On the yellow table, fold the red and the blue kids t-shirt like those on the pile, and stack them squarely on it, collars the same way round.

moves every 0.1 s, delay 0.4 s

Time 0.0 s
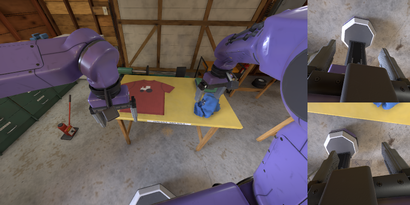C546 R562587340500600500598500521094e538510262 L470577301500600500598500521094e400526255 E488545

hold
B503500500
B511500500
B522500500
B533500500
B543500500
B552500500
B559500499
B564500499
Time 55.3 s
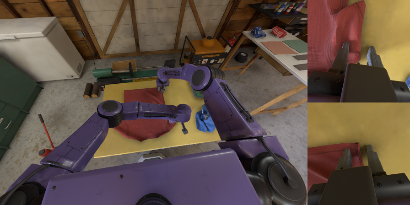C558 R515672390498598521599500512035e547571317 L534672318497598520599500513041e455597295 E492558

R498502500500500499494 L498501501500500500493
hold
R499502499500500500495 L498501500500500500494
R498502499
R499502499499500500495 L499500500500500500494
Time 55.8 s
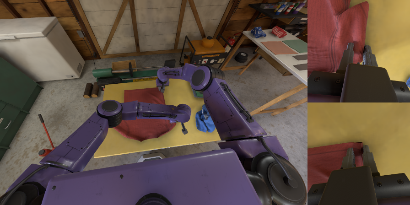C558 R514672390497598521599500512021e547571317 L533672317497598520599500513024e455596295 E492558

R498502500499500500495 L499500500500500500494
hold
R498502500500500500500 L499501501
L499501500
R499502499 L499501500500500500490
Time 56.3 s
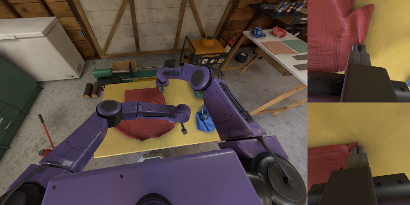C558 R513672390498598520599500512003e547571317 L533672317497598521599500513004e454596295 E492558

hold
hold
hold
hold
hold
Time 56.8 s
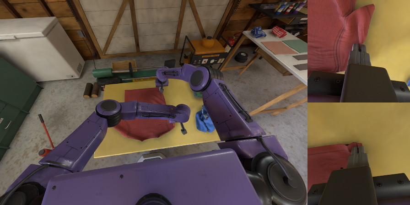C558 R513672390498598521599500512003e546571317 L532672317497598521599500513004e454596295 E492558

R498496499501500500500 L495492500
R496490499 L491484499e487493505
R494485499502500500500 L488478499e483491506
R492484499502500500500 L486477498
R490484499502500500500 L485478498
R488486499502500500500 L483479498
R487487499502500500500 L482482498500500500500
R487489498502500500500 L481484498500500499500e476493503
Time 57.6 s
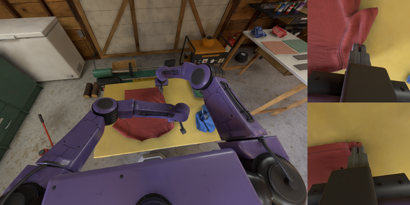C558 R512669389498598522599500512003e546568316 L530668317497598521599500513004e450594296 E492558

R486490498503501498500 L480486497500500496500
R486491498504501496500 L479487497500501494500
R486493498505501495500 L478489497501502493500
R486493498505502495500 L477491497501502493500
R486495498505502495500 L477494497501502492500e462502494
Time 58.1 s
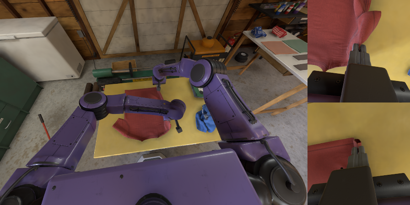C558 R507663389498597525599499512003e543562315 L522659316498598521599499513004e441588299 E492558

R486498498504502495500 L477497497501501492500e460506491
R486501499504502494500 L477502497501501491500e462510488
R486504498504502495500 L478507496501502491500e461512485
R485506498504502495500e486513496 L478511497501502491500e462515482
R486507498503501495500e491515497 L479513497501502492500
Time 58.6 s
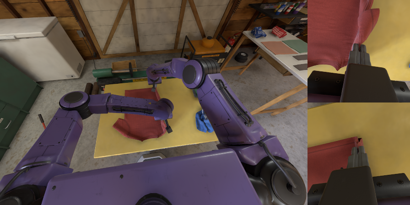C558 R500660388505595532599492509003e535560312 L512654315509597522599489510004e424587298 E492558

R487507499503501495500e492518498 L480514498501502492500
R488509499503502496500e490518496 L481514497501502493500
R490510498503502497500e492517497 L482516497501501494500
R490511498503501497500e493517496 L483517497501501495500
R491512499503501497500e493520496 L485520498500501495500
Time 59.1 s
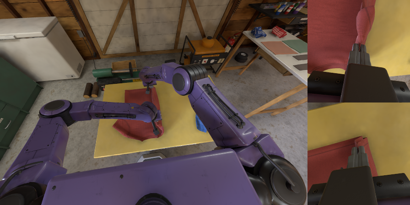C558 R494662387513592537598483506003e527564310 L502657313523595523597475507004e407593291 E492558

R492512500503501497500 L487520498500501495500
R495509499502501498500 L491514499
hold
hold
hold
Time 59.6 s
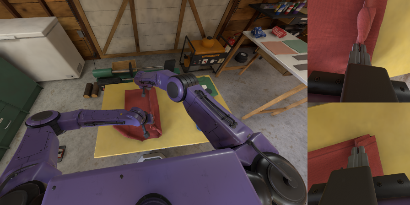C558 R489666387519589541597478503003e523573309 L494664312532592524594466505003e395598283 E492558

L501501500
hold
R499500500
R495501500502500500500 L497500499501500499500
R491502499503500501500e497505498 L495501499501500498500
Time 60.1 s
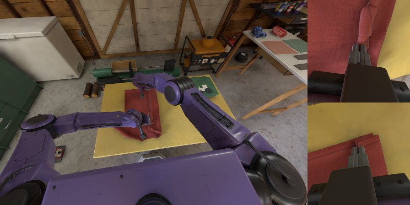C558 R488667386521588542597476502003e521575308 L491667312535591524593463504003e392599280 E492558

R488502498504500501500e497507499 L492502499500500497500
R488502498504500501500 L492503499500501497500
R492502499
R496501499
L500500500
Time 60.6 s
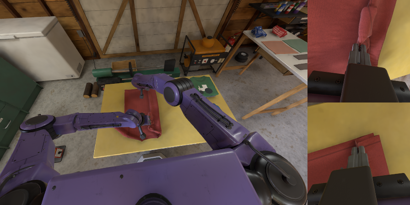C558 R486668386521588543597476501003e521577307 L491667312535590524593463504003e391599279 E492558

hold
hold
hold
R500500500500500500520 L500500500500500500518
hold
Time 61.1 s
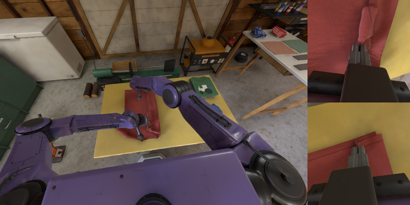C558 R483669386520586546597477500003e520579306 L489669311538589524592460503003e389599277 E492558

hold
hold
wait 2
R499498500 L499498500
R495489497502499502500e503485504 L492488499
R491478493504498504500 L485477498
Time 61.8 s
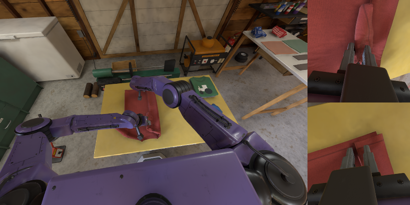C558 R483669386520586547597477500023e520579306 L489669311538589524592460503021e389599277 E492558

R492472489503497505500e513459507 L479472498500499502500
R496472485500497505500e518460507 L476474498500498505500
R501475484497498505500e525465508 L474477502500498507500
R506477483495498505500 L474479507500498509500
R510478482494498505500 L472480512500498509500
R513479479494497505500 L471481515500498509503e493484496
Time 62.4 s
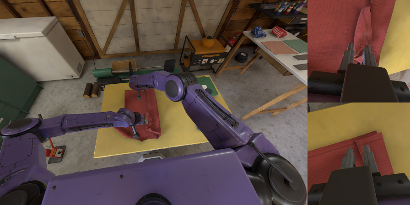C558 R481662383515585550598481502023e522569308 L483661311537590524592461504021e385595274 E492558

R517480476494497505500 L470483518500498509500e493485496
R522481475494498504507 L469484521500498509505e495486497
R527482475494498504500 L468486525500498510500e497487499
R532484474494498504507 L467487528500498509506
R537486471494498505500 L466490532500498509500
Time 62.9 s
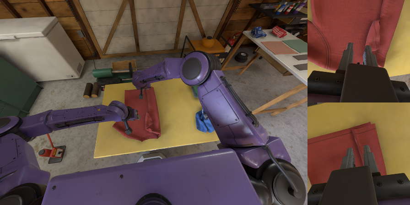C558 R484652374506589544599490507023e532553310 L470652315524594526596473507024e380586272 E492558

R539488471494498504500e545475492 L467492532501498509500
R528493479495499503500 L477496522
R515498490 L490498511500499503500
R504501498499500500500
hold
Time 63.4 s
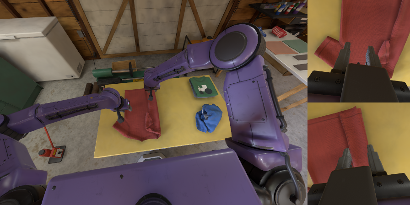C558 R497644362498593537599498511037e547537307 L455646327510596526599487510036e379580271 E492558

hold
R501505477497500499493 L493500509500500501500
R501511455495500499487 L487500518500499503500
R500516441493500499500e488488490 L483500525500499504500e504501505
R499518442493500499494e488492493 L483499526500499503500
